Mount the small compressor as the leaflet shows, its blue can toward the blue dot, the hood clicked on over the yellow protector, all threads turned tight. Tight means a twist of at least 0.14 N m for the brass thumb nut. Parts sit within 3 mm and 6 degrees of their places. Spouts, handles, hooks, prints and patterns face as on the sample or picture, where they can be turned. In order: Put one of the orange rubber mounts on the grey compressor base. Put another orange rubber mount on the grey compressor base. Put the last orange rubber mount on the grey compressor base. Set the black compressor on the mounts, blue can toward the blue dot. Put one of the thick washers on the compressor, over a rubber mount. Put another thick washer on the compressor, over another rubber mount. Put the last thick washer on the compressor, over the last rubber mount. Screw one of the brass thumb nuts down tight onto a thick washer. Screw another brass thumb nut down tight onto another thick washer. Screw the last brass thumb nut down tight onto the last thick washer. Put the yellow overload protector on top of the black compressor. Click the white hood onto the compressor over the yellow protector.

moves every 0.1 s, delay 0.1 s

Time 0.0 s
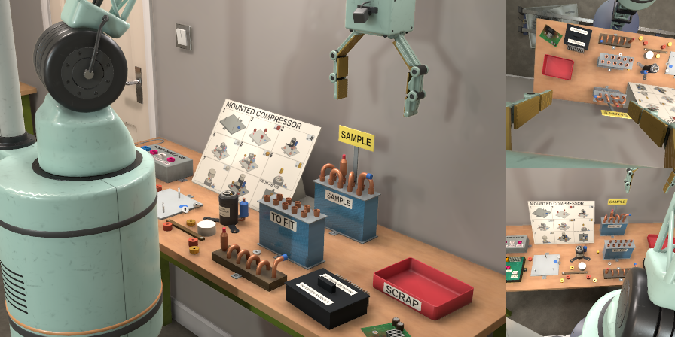C521 R566598616500600500434500575176e499421587

hold
B500502499
B500506496
B500513491
B500520486
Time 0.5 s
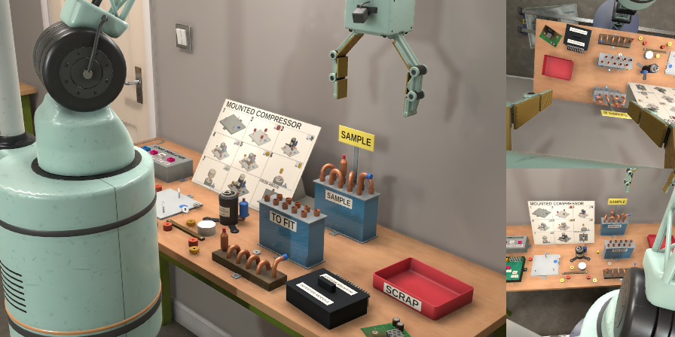C521 R565598616500600500435500576176e498421587

B500526482
B499532478
B498538474
B498544470
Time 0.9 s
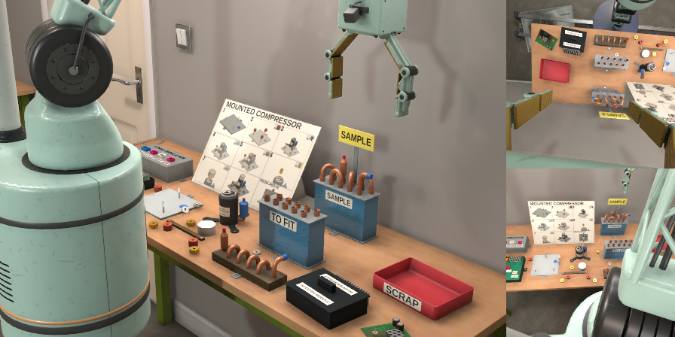C521 R560598616500600500439500580176e492421592

B497550466
B494555463
B492559460
B491563458
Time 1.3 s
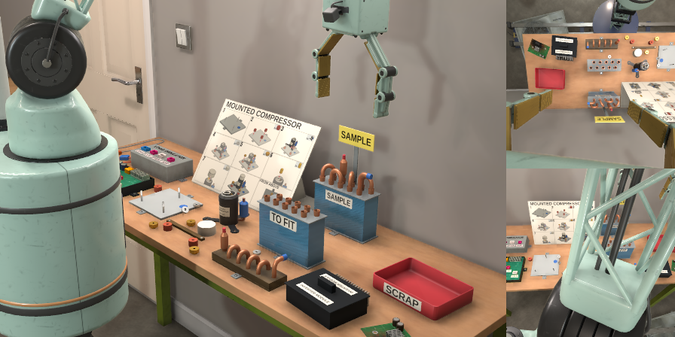C521 R548598617500600501449499586176e480421600

B488567456
B485569454
B483571452
B480571451
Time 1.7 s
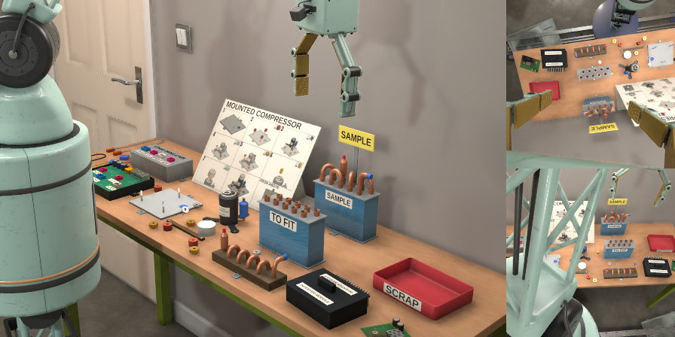C521 R535598618500600501460499592176e462421610

B476571451
B474571451
B472570451
B470567452
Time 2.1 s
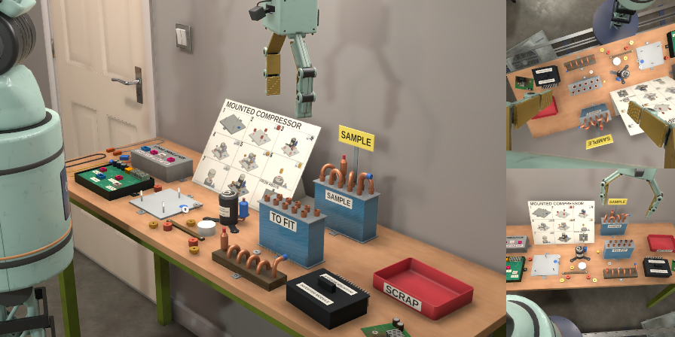C521 R514599618500600501474499596176e442421621

B469564454
B468560455
B467556457
B467552459
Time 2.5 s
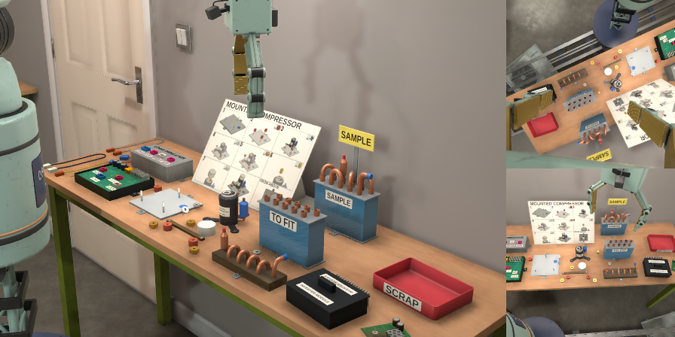C521 R493598619500600501487499599176e422421631

B469547463
B470542466
B472536469
B475531473
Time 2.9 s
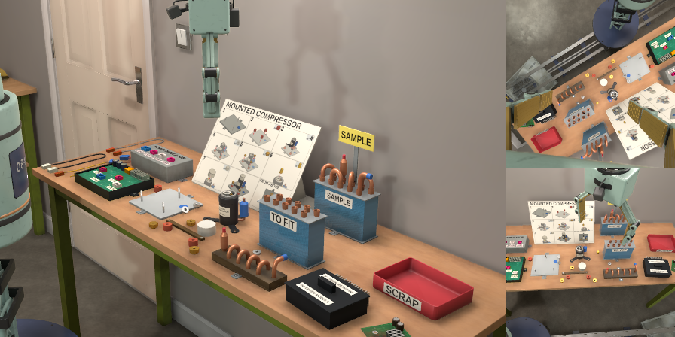C521 R474598619500600500497500600176e405421639

B479526477
B482521481
B486516485
B490511489
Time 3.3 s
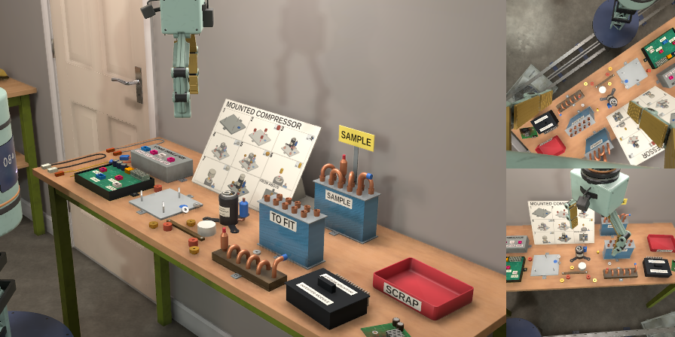C521 R463598619501600500503500600176e395421643

B494506494
hold
hold
hold
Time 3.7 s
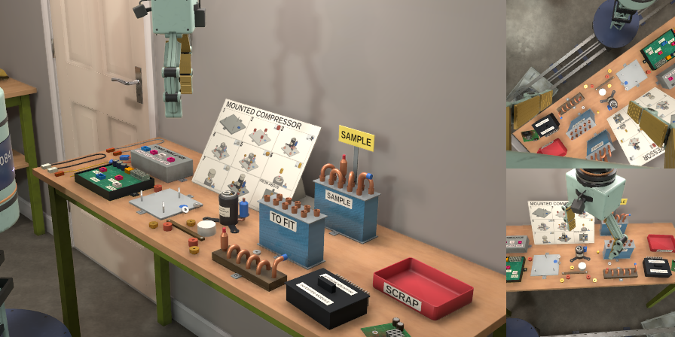C521 R462599619500600500504500600176e394421644

hold
hold
hold
R500507500500503500460
R501516501500506500460
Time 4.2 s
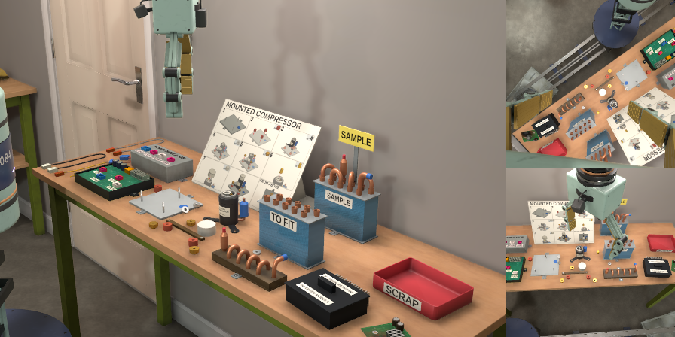C521 R462599619500600500504500600176e394421644

R502528501500510500460
R502537502500514500460
R502543502500516500460
R503546502500517499460
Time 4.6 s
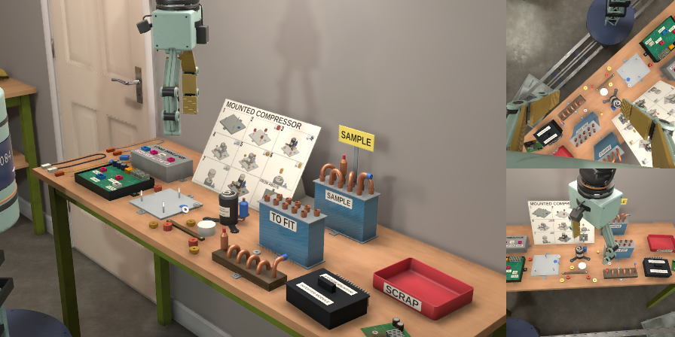C521 R463611620499600500521500598136e406429641

R503546502500518499460
R503546502500518499460
R503547502499518499460
R502547502499517499460
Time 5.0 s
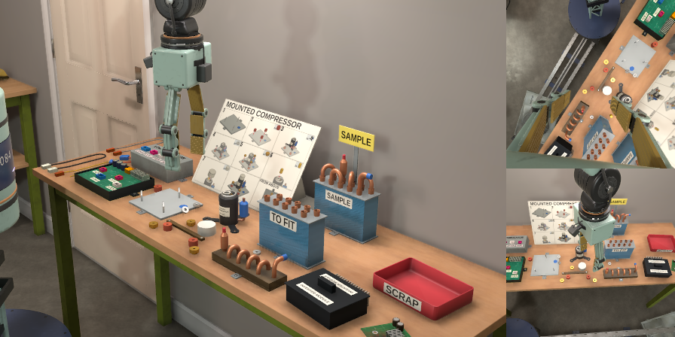C521 R464631621499600500546500589090e421441636

R502548503500517499460
R502548502500517499466
R503547502500517499500
R503544502499516499500
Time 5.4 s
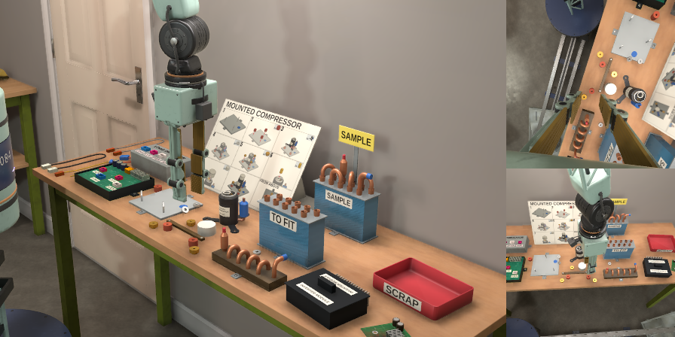C521 R465652622499600500567500575034e435456632

R502537502499513499500
R501530502500510499500
R501520501500506499500
R501513500500503499500
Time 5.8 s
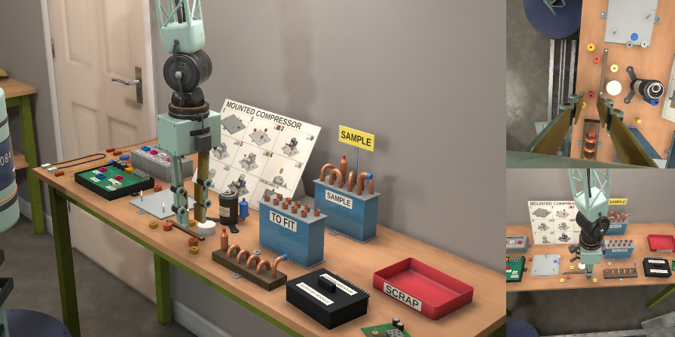C521 R466667622499600500579500561035e444467630

hold
hold
R500500500
hold
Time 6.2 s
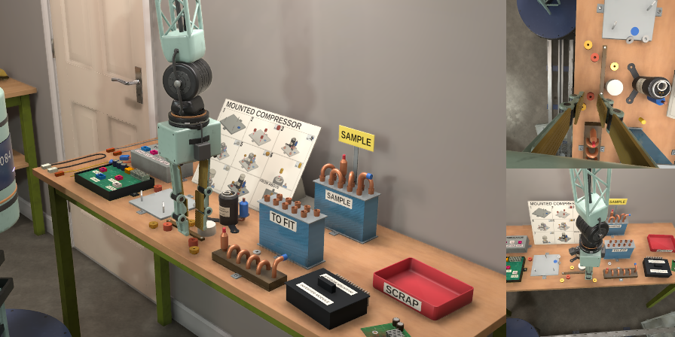C521 R466669622500600500580500560035e444469630

hold
hold
R500505499
R500510499
R501514499
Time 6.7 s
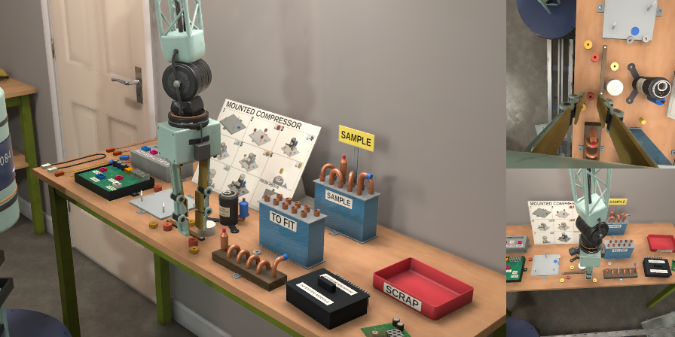C521 R466670622500600500580500560035e446470629

R500514500
R500511500
R500507500
R500503500
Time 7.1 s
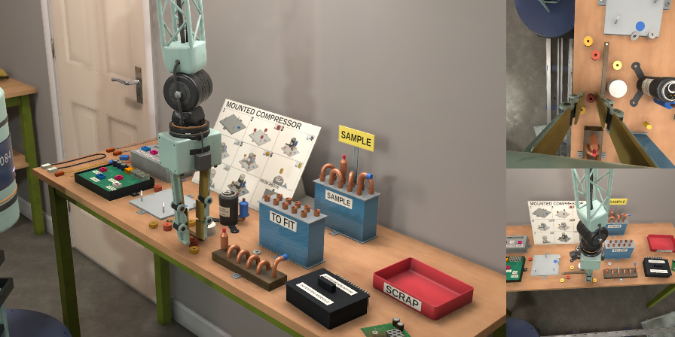C521 R466676622500600500580500560035e448475628

hold
hold
hold
R500500500500500500484
hold
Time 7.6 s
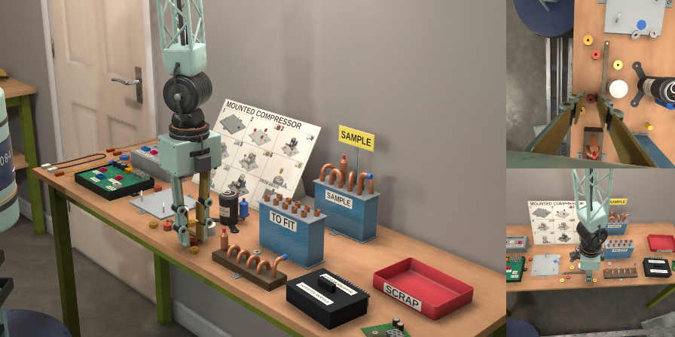C521 R466676622500600500580500560035e448475628

hold
hold
hold
hold
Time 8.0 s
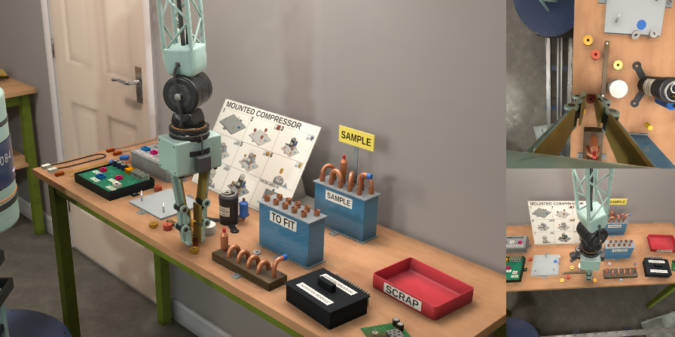C521 R466676622500600500580500560021e448475628

R500496501
R499488502
R495481509
R489478521
R484479534
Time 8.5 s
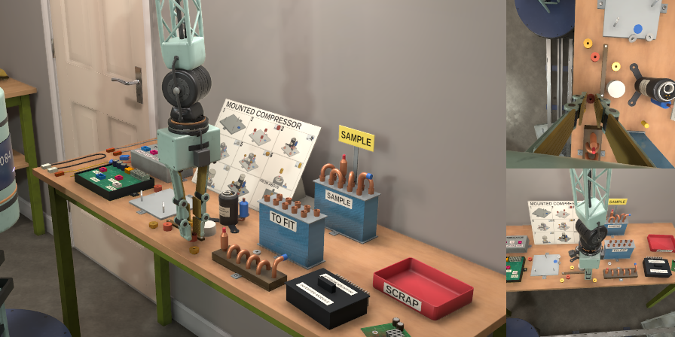C521 R465670625500600500580500560021e445468632

R478482542
R475487546
R475491548
R476494548
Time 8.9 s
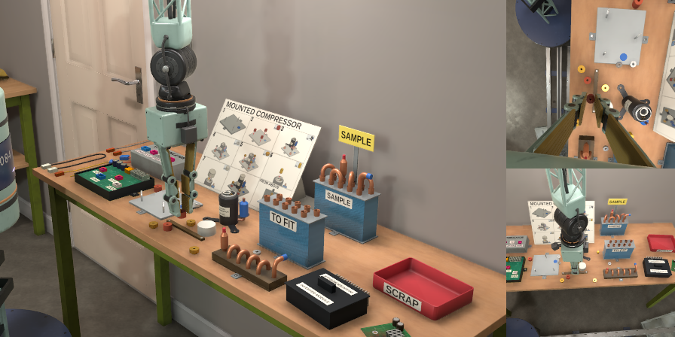C521 R455664642501600500580499560021e443461647

R478497546
R481499540
R484502533
R488505523
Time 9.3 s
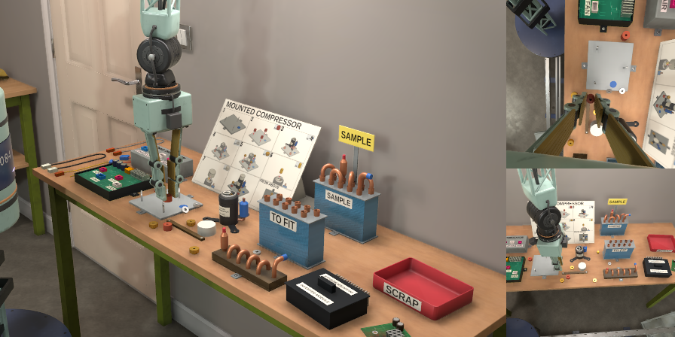C521 R445662662501600499580500560021e444460663

R494508513
R498507505
R499504501
hold
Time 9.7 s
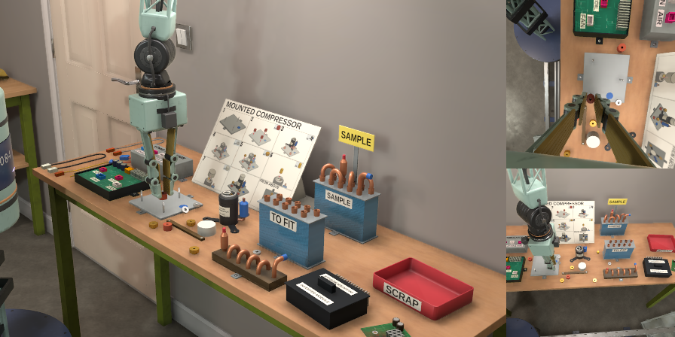C521 R444665665500600500580500560021e447463666

hold
hold
R501502500
R501505500
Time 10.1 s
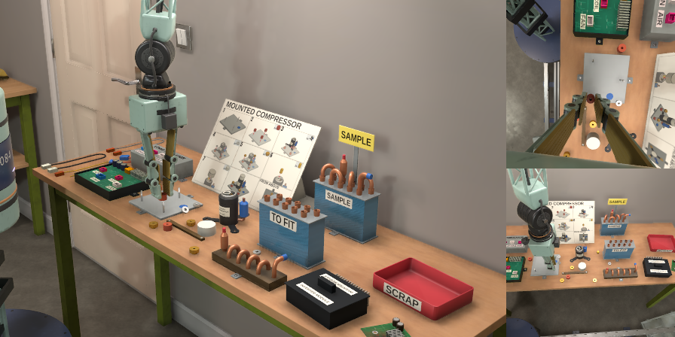C521 R444665665500600500580500560021e447463665

R501506500
R500506500
R500506500
R500509500
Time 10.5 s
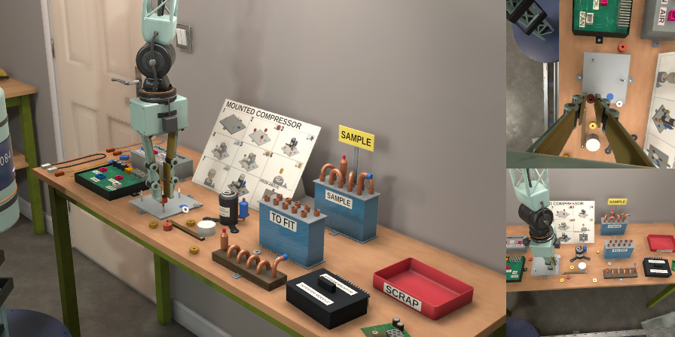C521 R444667665500600500580500560021e449465665

R500512500
R500515500
R500513500
R500510500
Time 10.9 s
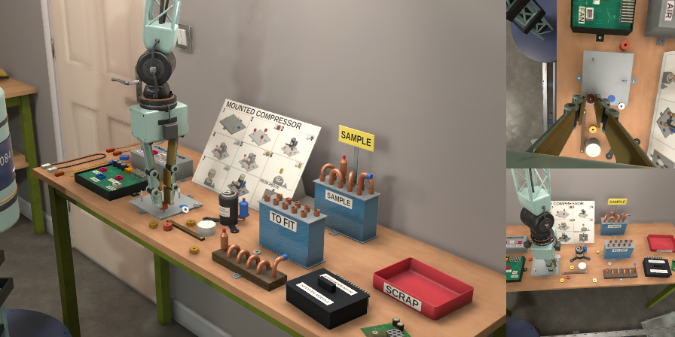C521 R444673665500600500580500560021e453471665

R500505500
hold
hold
R500501500500500500513
hold
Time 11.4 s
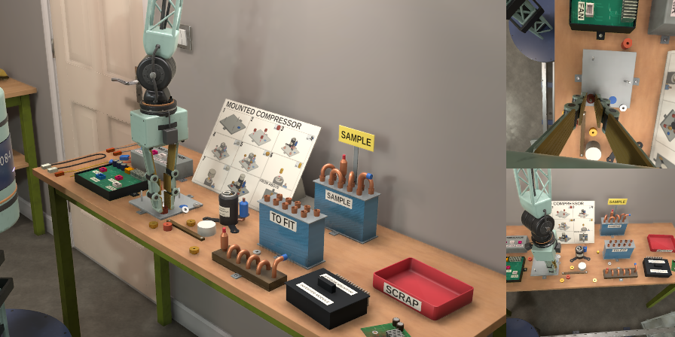C521 R444674665500600500580500560021e454472665

hold
hold
hold
hold
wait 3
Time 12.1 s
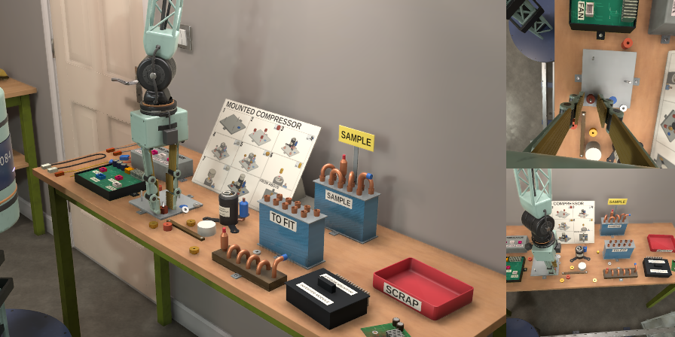C521 R444675665500600500580500560034e454473665

hold
R500496500
R500487500
R500478499
R501473496500498500500
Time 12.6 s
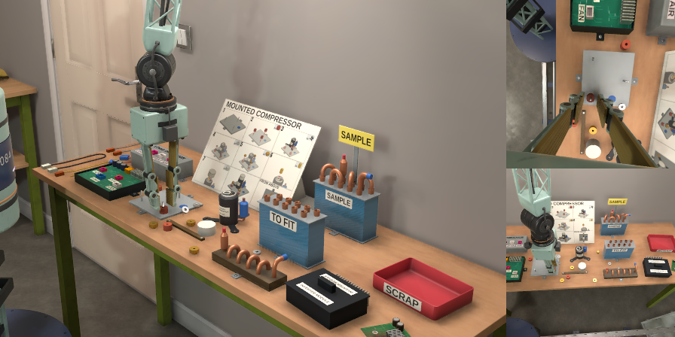C521 R444670665500600500580500560034e450467665

R503476488500495500500
R504484479500491501500
R506494471500487501500
R508503466500484500500
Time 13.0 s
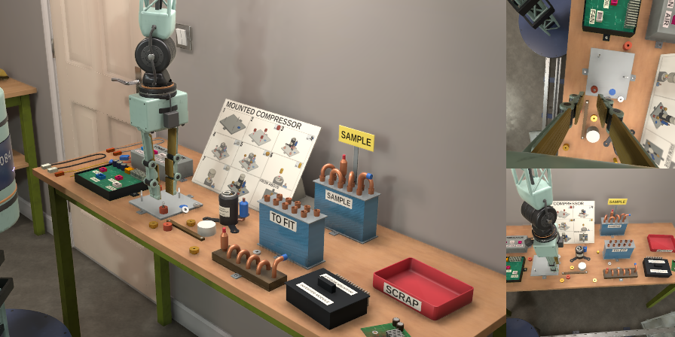C521 R446663656500600500570500572034e444460657

R508509466500484500500
R506512471499487500500
R505512480499491500500
R503511488499495499500
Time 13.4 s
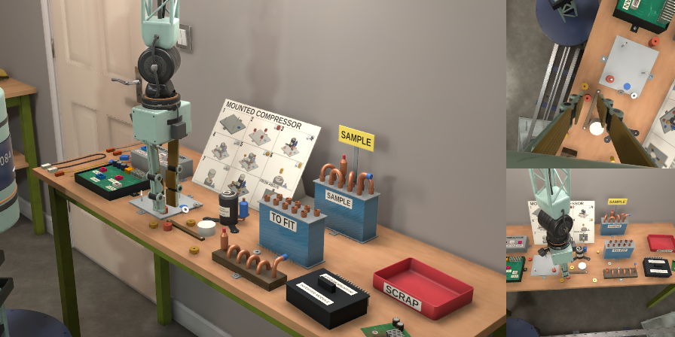C521 R448667645499600501557500582034e445464645

R501508495499497499500
R500504499
hold
hold
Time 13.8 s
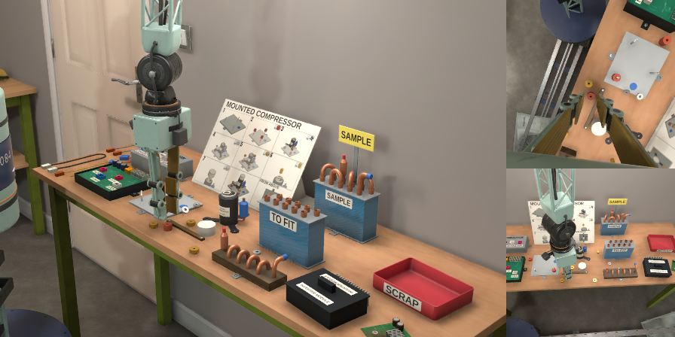C521 R449669644500600500555500584034e447466644

hold
R501505500
R501511500
R501515500
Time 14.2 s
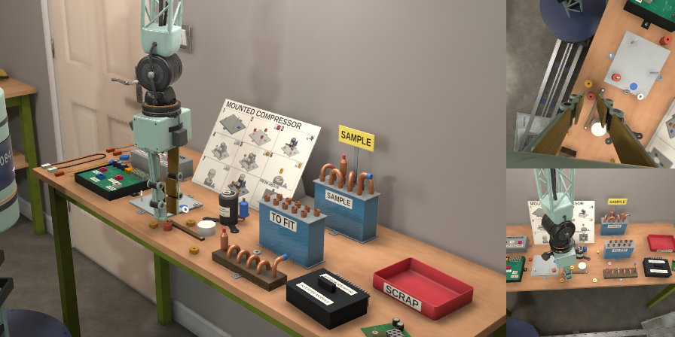C521 R449671644500600500555500584034e448468644

R500514500
R500511500
R500508500
hold
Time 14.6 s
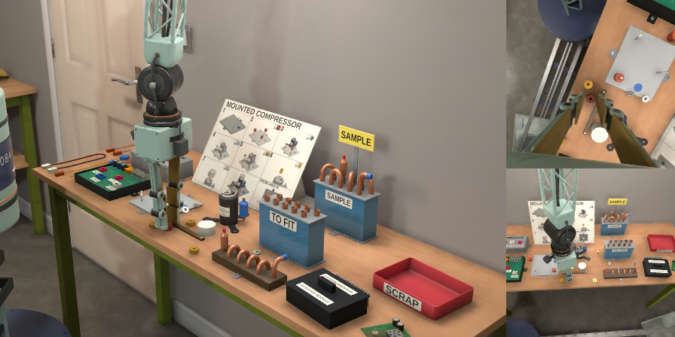C521 R449676644500600500555500584034e451473644

hold
hold
R500500500500500500485
hold
hold
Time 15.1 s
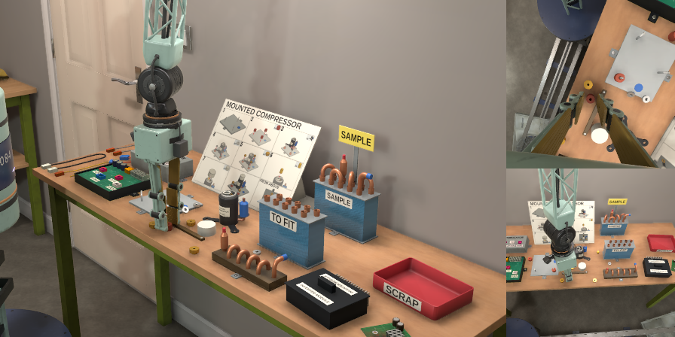C521 R449676644500600500555500584022e452474643

hold
R500499500
R499493501
R498485504
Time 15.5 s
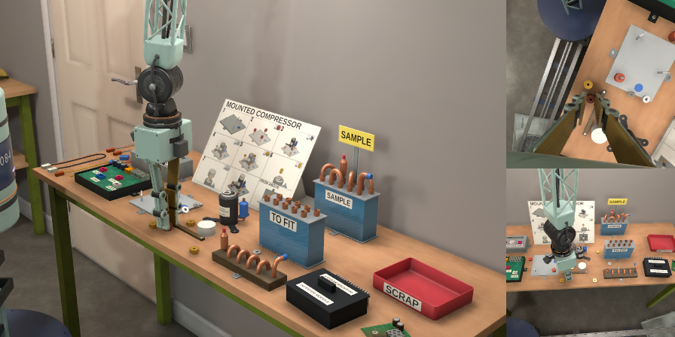C521 R449676644500600500555500584021e451473644

R493479513
R487477525
R481480536
R478484542
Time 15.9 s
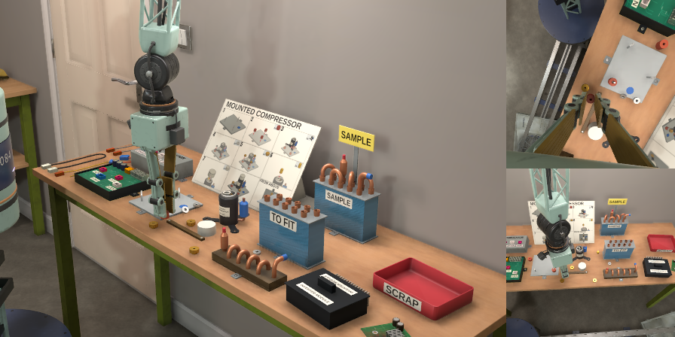C521 R445667651501600499555500584021e446464653

R476489546
R475492547
R475496545
R478499541
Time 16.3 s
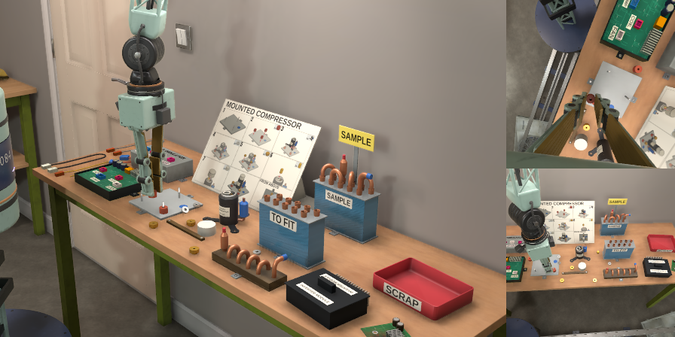C521 R435662670501600498555501584021e445461674

R482502534
R486504527
R491507516
R496508508
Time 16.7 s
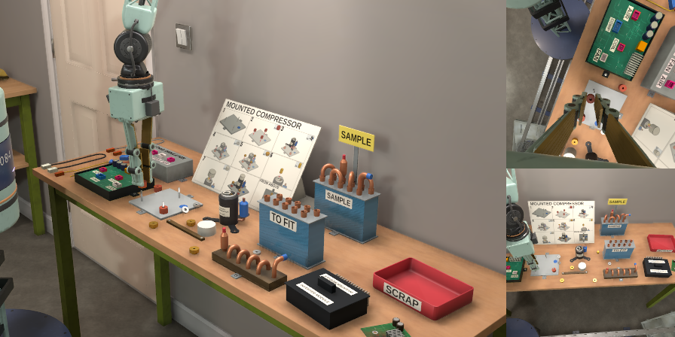C521 R428663683501600498555501584021e446463687

R499506502502500501500
hold
hold
hold
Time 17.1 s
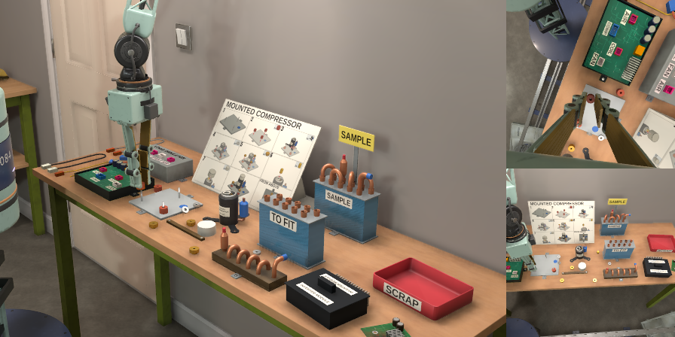C521 R427665684500600500555500584021e447464687

R501503500
R501505500
R501507500
R500507500
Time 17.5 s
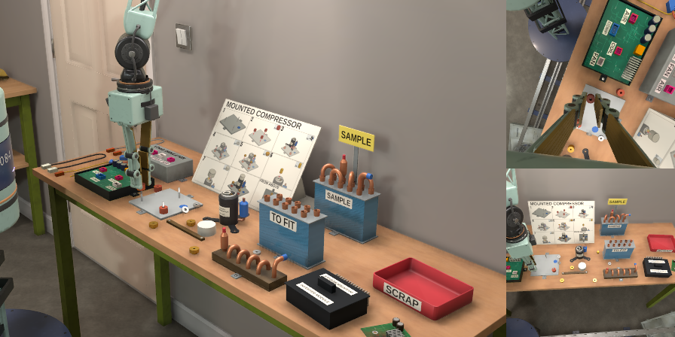C521 R427667684500600500555500584021e449466687

R500512500
R500516500
R500516500
R500513500
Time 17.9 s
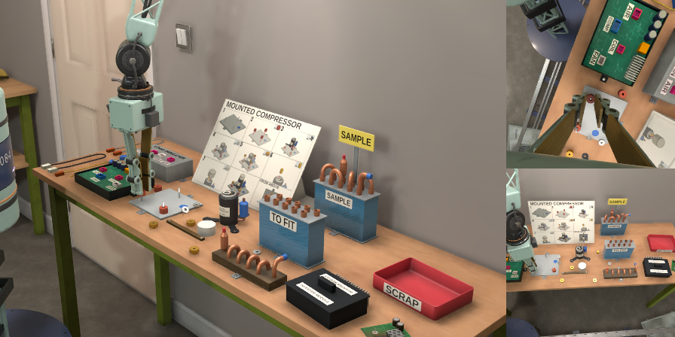C521 R427672684500600500555500584021e453473687

R500507500
R500503500
hold
hold
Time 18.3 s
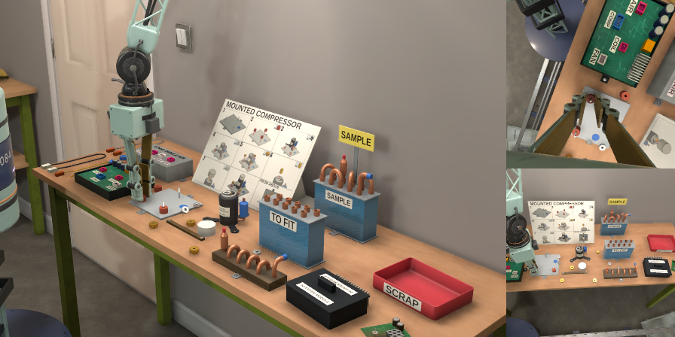C521 R427675684500600500555500584021e455475687

R500501500500500500513
hold
hold
R500500500
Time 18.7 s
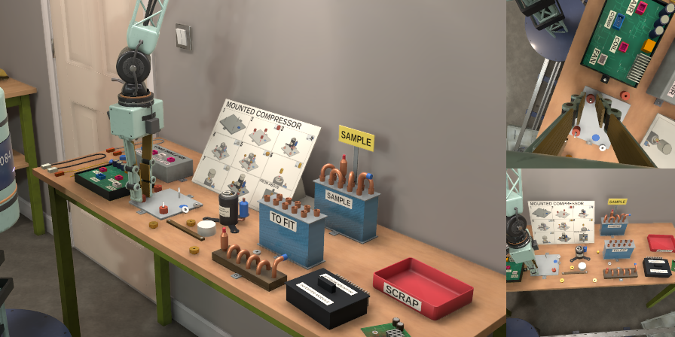C521 R427675684500600500555500584034e455476687

R500498500
R500492500
R500484501
R501476502
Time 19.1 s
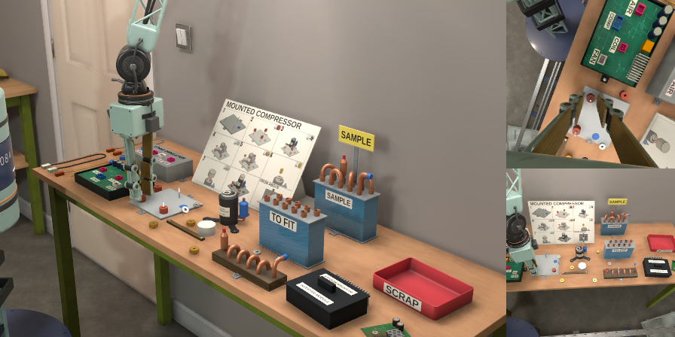C521 R427671684500600500555500584034e453472687

R502474506
R505479514
R509487524
R513498532
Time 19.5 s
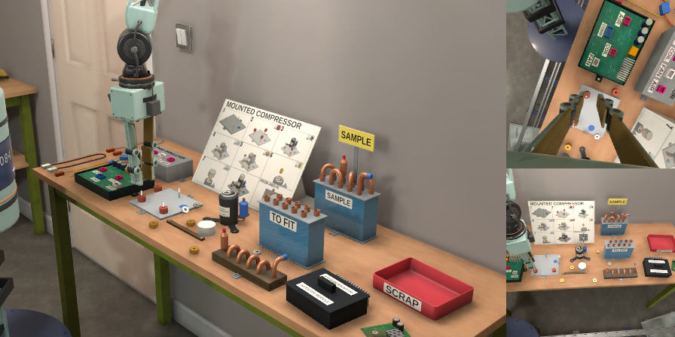C521 R430663690500600500555500584034e444461692

R513506537
R512512533
R510513525
R507511515
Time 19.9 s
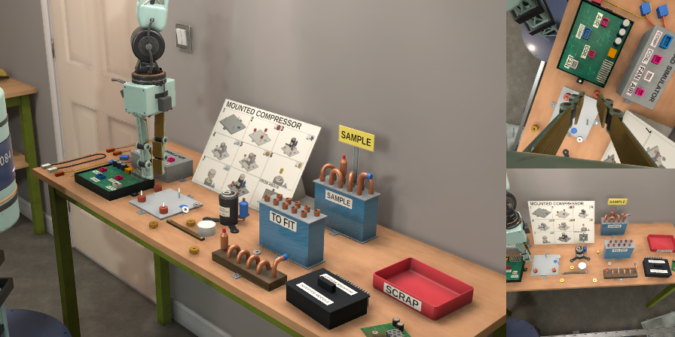C521 R434666703499600499555501584034e443464707

R503509508
hold
hold
hold
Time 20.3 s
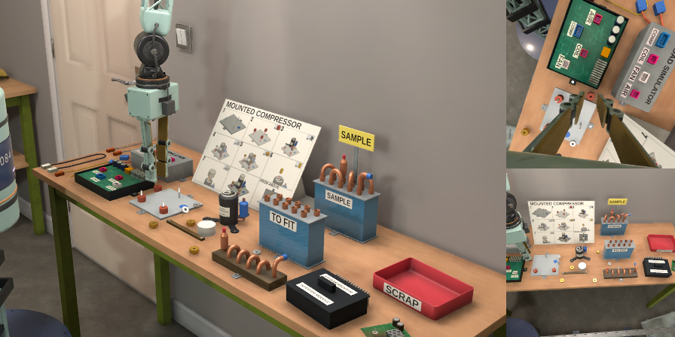C521 R435669705499600500555501584034e445467709

hold
R501506500
R501511500
R501514500
